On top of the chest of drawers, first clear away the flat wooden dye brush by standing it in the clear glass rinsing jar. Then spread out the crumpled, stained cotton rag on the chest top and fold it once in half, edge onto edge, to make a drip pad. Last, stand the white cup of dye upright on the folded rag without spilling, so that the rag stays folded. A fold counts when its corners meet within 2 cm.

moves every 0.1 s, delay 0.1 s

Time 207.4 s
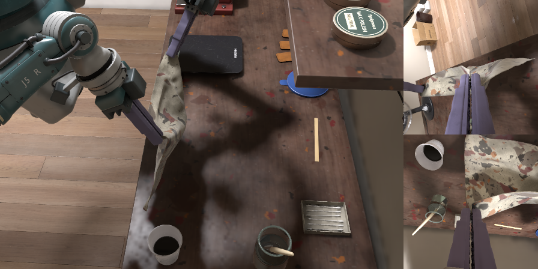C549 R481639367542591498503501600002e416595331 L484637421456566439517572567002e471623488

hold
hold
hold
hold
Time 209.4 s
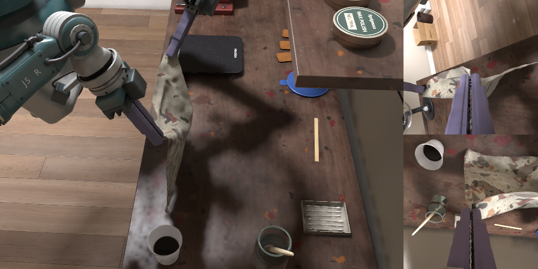C549 R481639367542591498503500600002e416595331 L484637421456566439517572567002e471623488

hold
hold
hold
hold
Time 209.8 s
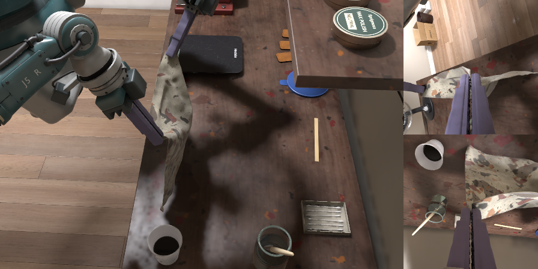C549 R481639367542591498503500600002e416595331 L484637421456566439517572567002e471623488

hold
hold
hold
hold
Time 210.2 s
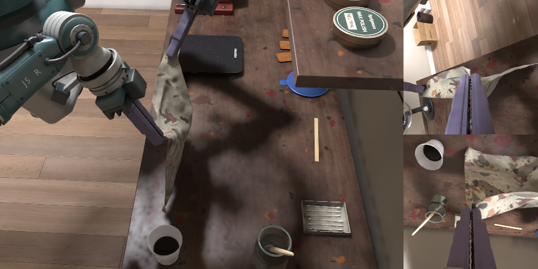C549 R481639367542591498503500600002e416595331 L484637421456566439517572567002e471623488

hold
hold
hold
hold
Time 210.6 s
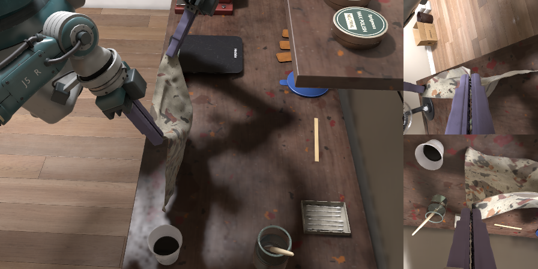C549 R481639367542591498503500600002e416595331 L484637421456566439517572567002e471623488

hold
hold
hold
hold
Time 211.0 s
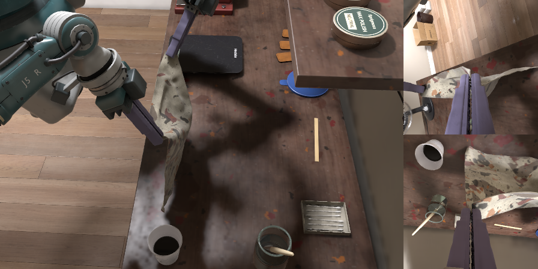C549 R481639367542591498503500600002e416595331 L484637421456566439517572567002e471623488

hold
R502504500 L503503500
R505509500500500499500 L506506500
R511518500500500497500 L511512499502499500500
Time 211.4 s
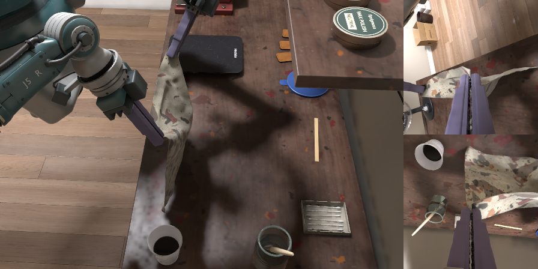C549 R482641367542591498503500600002e417596331 L485638421456566439517572567002e472623488

R516525499500500495500 L516518499504499499500
R521531499500500494500 L523526499506497498500
R526534498500500493500 L528532499508495498500
R529535498500500492500 L531535498509493497500e513490497
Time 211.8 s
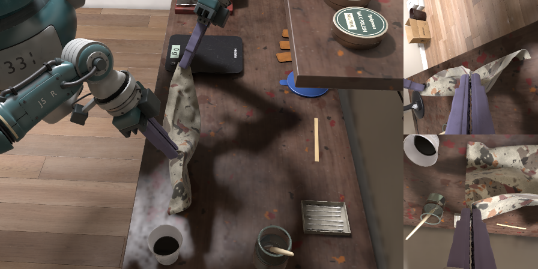C549 R489650367548588499503500600002e418601332 L491646421458570442516568571002e474622487

R530535498500500491500 L533536498511492496500
R531534497500500491500e507519513 L535537498511492494500
R531533498499500492500e507518516 L535536498511492493500
R527531498499500493500 L531536498511492493500
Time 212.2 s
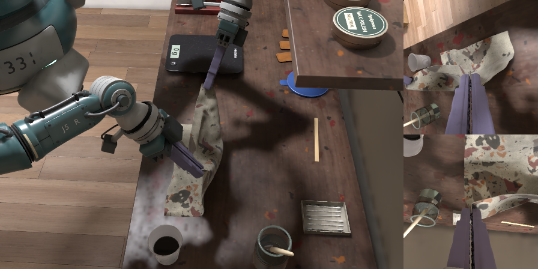C549 R502666366558582498503500600002e421612338 L506662420469581450511555583002e482617484

R520530499 L523535499511492494500
R506528499500500500500 L507533499509493496500
R493525499501500504500 L493531500508494497500
R481523500501500509500 L481529500506497499500
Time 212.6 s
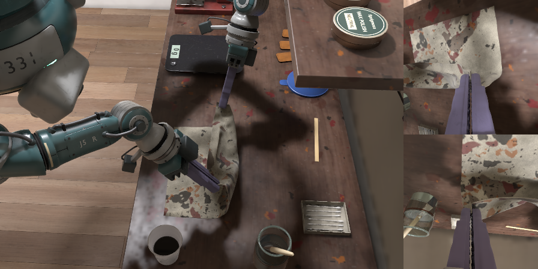C549 R506677366559581498503500600002e422618342 L510675420478589460506543590002e484615483

R476521499500500511500 L477526500505499500500
R479516501500500510500 L480519500504500501500
R485511500500500507500 L486512500
R493505500500500504500 L493505500501500501500
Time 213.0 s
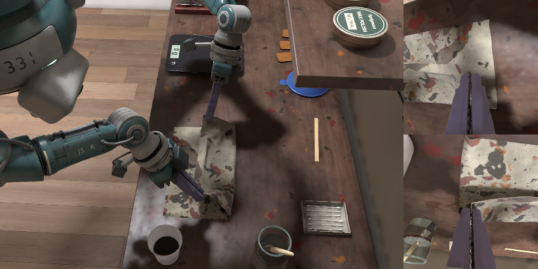C549 R498684366548588498503500600002e421619342 L503684419478591464505538592002e483616484

R497502500
hold
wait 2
R495503500500500502500 L494503501
R488507501500500504500 L486507502
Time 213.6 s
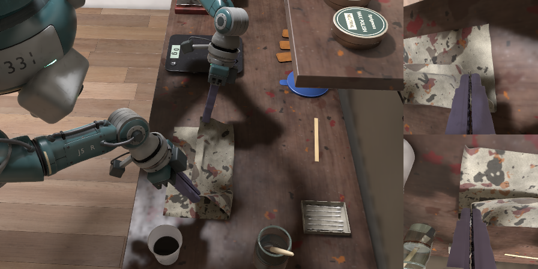C549 R497684366547588498503500600002e421619342 L502684420477591464505537593002e482617484

R479513501501500507500 L476513502500500501500
R474517501501500510500 L470516502500501502500e489504506
R474518501501500511500 L470518502500501503500
R477517501500500509500 L473517502
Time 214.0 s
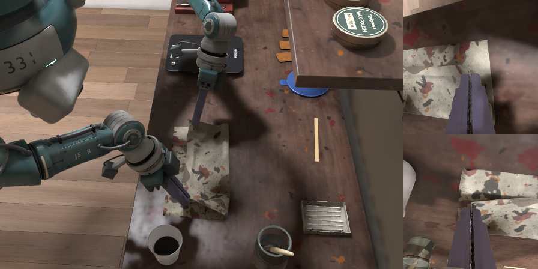C549 R490689366539592499503500600002e419621341 L494688420476590465505537593002e479618486

R483513501500500506500 L481513501
R490510501500500503524 L489509501500500500524
R496505501 L496505501
R498502500 L499502500
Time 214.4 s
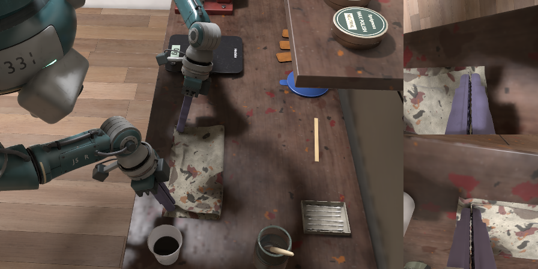C549 R483694367531595499503500600002e418623340 L486694421474590465504538593002e476620487

hold
L500500500
hold
L499502502
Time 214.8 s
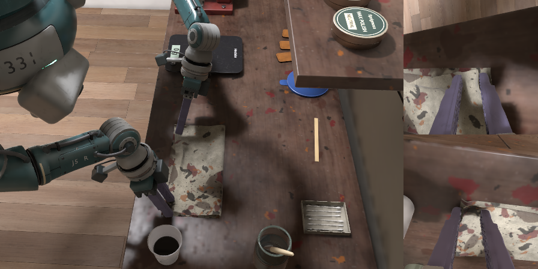C549 R483695366531595499503500600026e418623340 L486694420474590464504538592025e475620487

R500495500 L499498502
R500488500e502491496 L499491502e496501502
R500477500e502485493 L500479501e490505503
R500470499 L500470501e486508503
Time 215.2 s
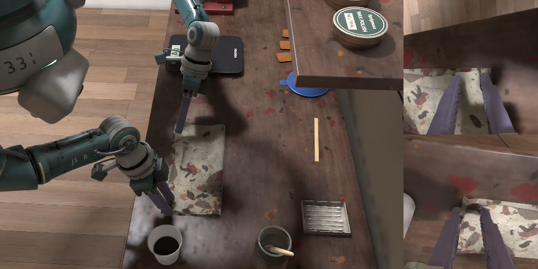C549 R483692367531595499503500600026e418620339 L485691421474590465504538593026e473621488

R500473499 L500472501e489508501
R500481500500500500500 L500481501e494505500
R500490500 L500490501e498503499
R500496500 Le500502499
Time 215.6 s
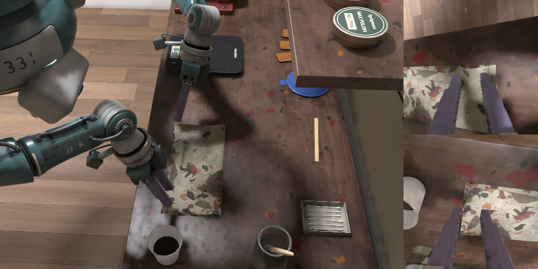C549 R483682366531595499503500600026e418616337 L485682421474590465504538593026e470623488

hold
hold
R498497497500500498540 L501496503500500500540
R496493493500499496540 L503489507499500499540e489505502
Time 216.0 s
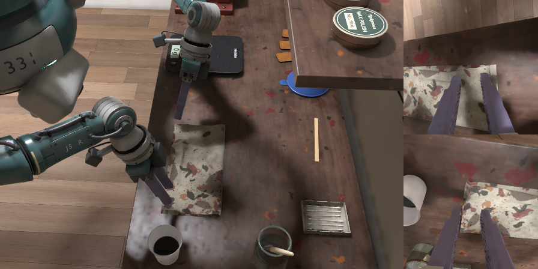C549 R483682366531595499503500600026e418616337 L485681421474590465504538593026e470623488

R493486486500498492540 L506480516497499498540e478511502
R490483478500498489540 L509472524496498497540e471513503
R488485468500498487540 L512469533496498496540e472507505
R488490460500497487540 L514469538496498496540
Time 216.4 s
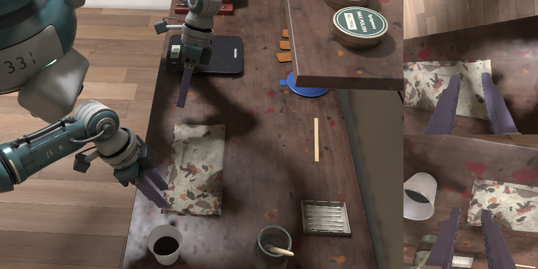C549 R480677361540592500501500600033e411614329 L488674427477589461504541591034e463626489

R490497457500497489538 L515473540496499497537
R492502460500498491500 L514479537496499497500
R495504470500499493500 L511486527
R496503481 L507492517499499499500
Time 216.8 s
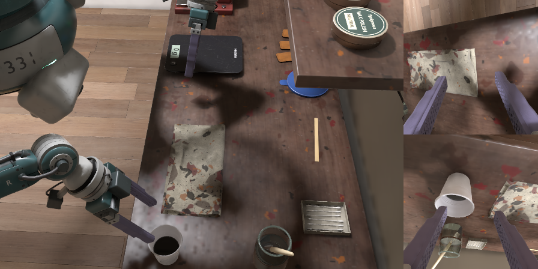C549 R476675345554584502497500600069e395614319 L493663442482588455504546589070e455625492

R499502491499500498500 L504496508
hold
R500500500
hold
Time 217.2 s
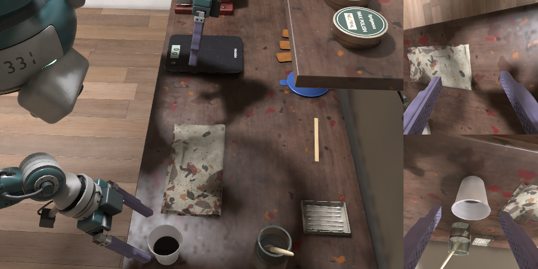C549 R475676340557582501497500600080e391615317 L495661446484587454504547588080e455625492

hold
R509512500
R518525501
R523534502
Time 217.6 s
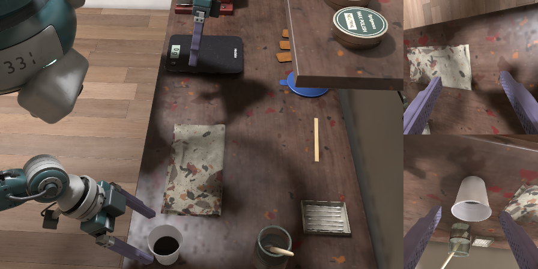C549 R477678340557582501497500600080e392616318 L495661446484587454504547588080e455625492

R524534502
R519527501
R513519500
R506510500
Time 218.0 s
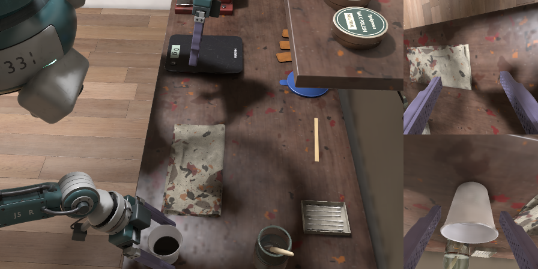C549 R486690341557582502497500600080e400622325 L495661446484588455504547588080e455625492

R503504500
hold
R500500499500500500497
hold
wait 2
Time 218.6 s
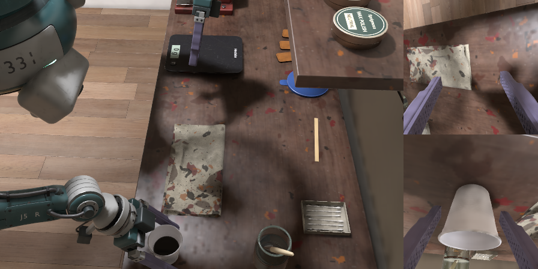C549 R487692341557582501497500600080e402624326 L495661446484588454504547588080e455625492

hold
R500500500500500500497
hold
R500500500500500500497
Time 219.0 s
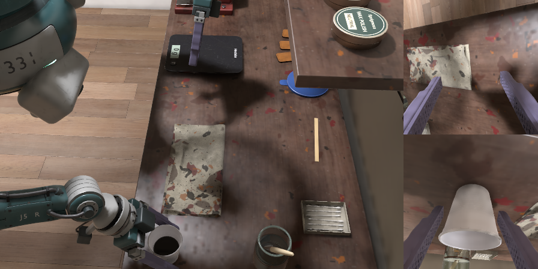C549 R487692341557582501497500600074e402624326 L495661446484588454504547588080e455625492

hold
R500500500500500500497
hold
R500500501500500500497
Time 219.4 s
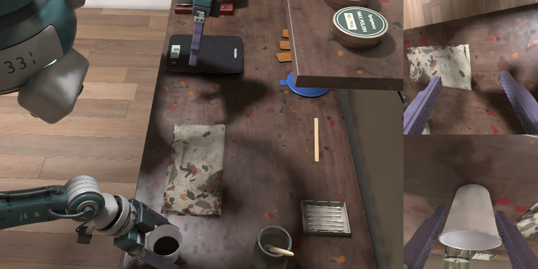C549 R487692341557582501497500600068e402624326 L495661446484588454504547588080e455625492

hold
R500500500500500500497
hold
R500500500500500500497
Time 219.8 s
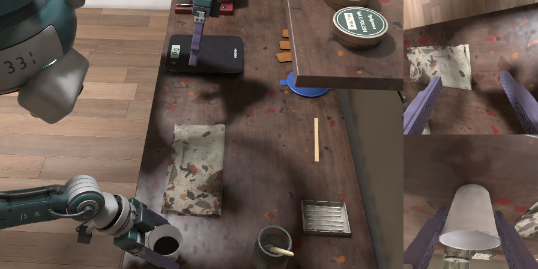C549 R487692341557582501497500600062e402624326 L495661446484588454504547588080e455625492

R500500500
R500500500500500500497
hold
hold
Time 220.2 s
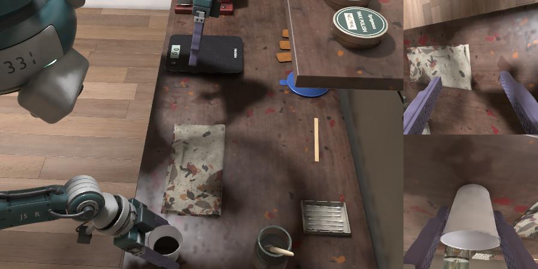C549 R487692341557582501497500600059e402624326 L495661446484588454504547588080e455625492

R500500500500500500497
hold
hold
R500498500
R500494501
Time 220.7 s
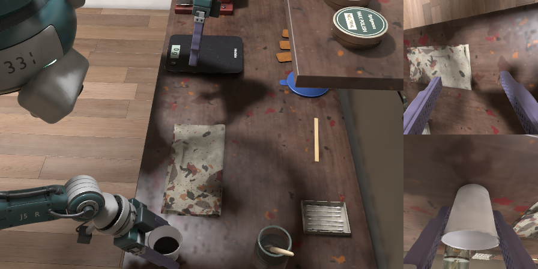C549 R487692341557582501497500600057e402624326 L495661446484588454504547588080e455625492

R501488503e501491496
R502484506
R504481514500499500500
R506480524501497500500
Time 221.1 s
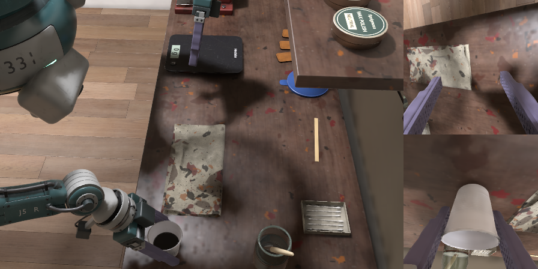C549 R487687342557582501497501600057e403621325 L495661446484587454504547588080e455625492

R508483534501495500500
R510487541500493500500
R512493546500490500500
R512496549500488500500
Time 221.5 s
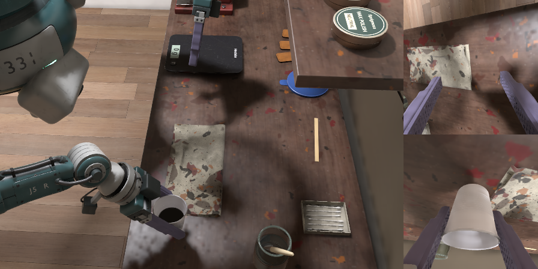C549 R491681356557582506489500599057e409619329 L495661446484588454504547588080e455625492

R512499551500487500500
R511500550500487500500
R511502549500488500500e521500525
R511505545500490500500e520500527
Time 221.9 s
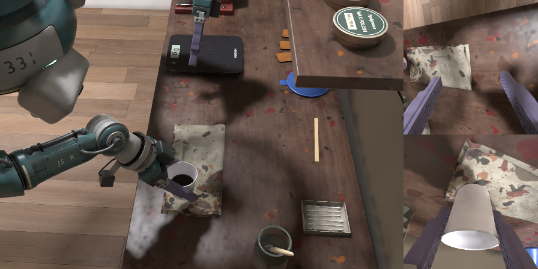C549 R495681376555582516472500596057e418620338 L495661446484588455504547588080e455625492

R509509539500493500500
R507513532501495500500
R505516522
R504517514
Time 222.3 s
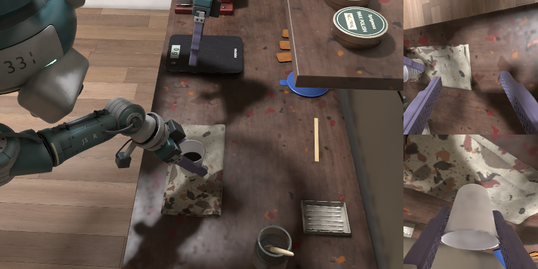C549 R498685391553582521464500593057e423623348 L495661446484588455504547588080e455624492

R502516507500499499500
R501513503
R500508500500500500500
R500505500
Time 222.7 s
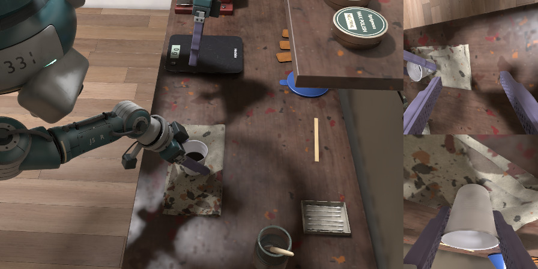C549 R499691394553582522463500593057e423625352 L495661446484588454504547588080e455624492

hold
hold
hold
R500500500500500500523
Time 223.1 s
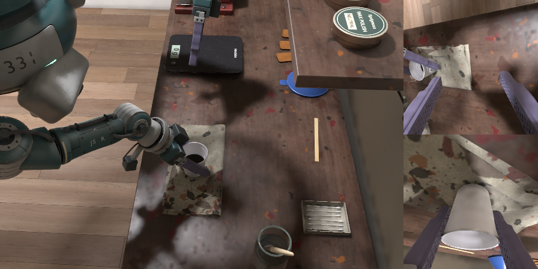C549 R499691394553582522463500593057e423626352 L495661446484588454504547588080e455624492

hold
hold
hold
hold
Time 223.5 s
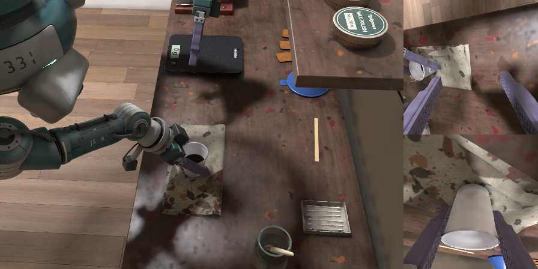C549 R499691394553582522463500593064e423626352 L495661446484588454504547588080e455624492

hold
hold
hold
R499499500
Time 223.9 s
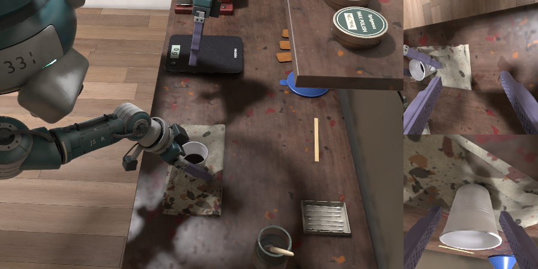C549 R499691394553582522463500593080e423626352 L495661446484588454504547588080e455624492

R498494499
R495487497
R491475496
R487466494
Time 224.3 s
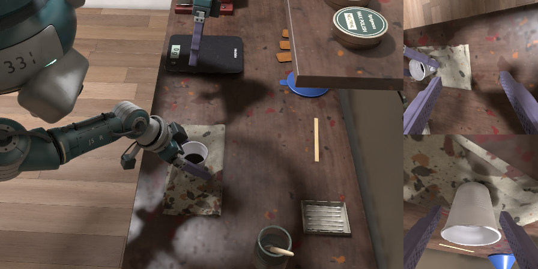C549 R498689393553582522463500593080e422625350 L495661446484588454504547588080e455624492

R483459488499501501500e495477472
R482457480499503502500e493473471
R485462466499507505500
R489470453499511508500
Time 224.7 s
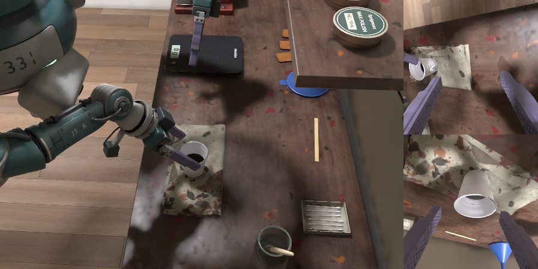C549 R492674388553582520465501593080e420617339 L495661446484587454504547588080e455625492

R491476445498514509500
R492479444498514509500
R494483453498512508500
R496487466499508506500
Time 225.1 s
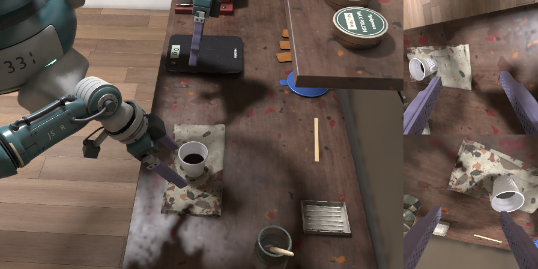C549 R488663369546588510481500598080e415608331 L495661446484587454504547588080e455624492

R498494483499504503500
R499498493
hold
hold
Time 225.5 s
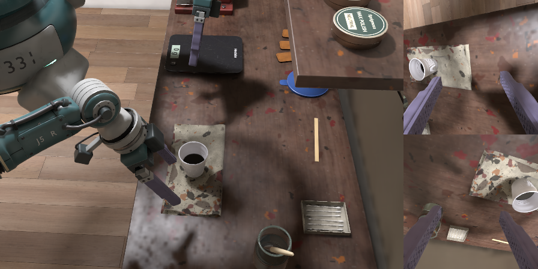C549 R487660359542591505488500599080e414605329 L495661446484587454504547588080e455624492

hold
hold
hold
hold
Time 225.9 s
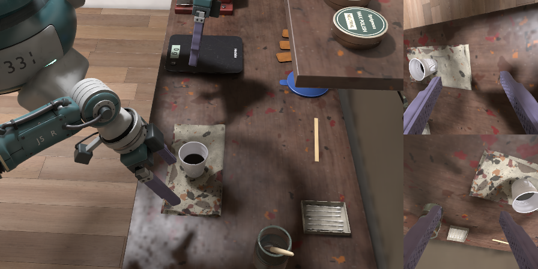C549 R487660360542591505488500599080e414605329 L495661446484588454504547588080e455624492

hold
hold
hold
hold
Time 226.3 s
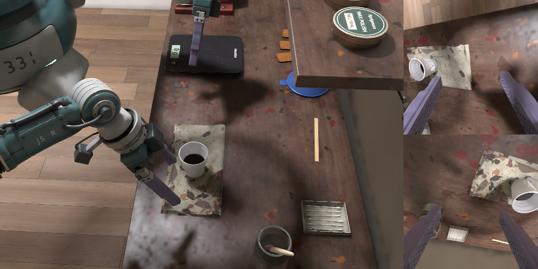C549 R487660360542591505488500599080e414605329 L495661446484588454504547588080e455624492

hold
hold
hold
hold
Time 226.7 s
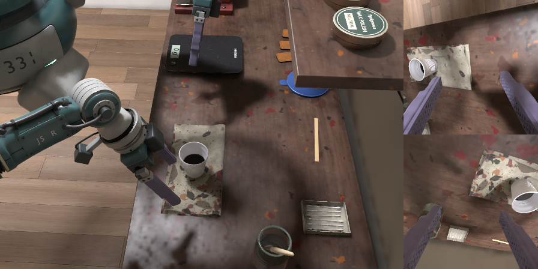C549 R487660360542591505488500599080e414605329 L495661446484588454504547588080e455624492

hold
hold
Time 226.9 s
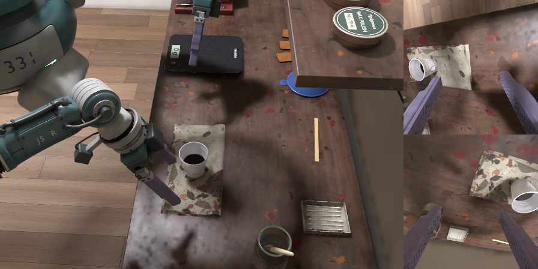C549 R487660360542591505488500599080e414605329 L495661446484588454504547588080e455624492

hold
hold
hold
hold
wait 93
done
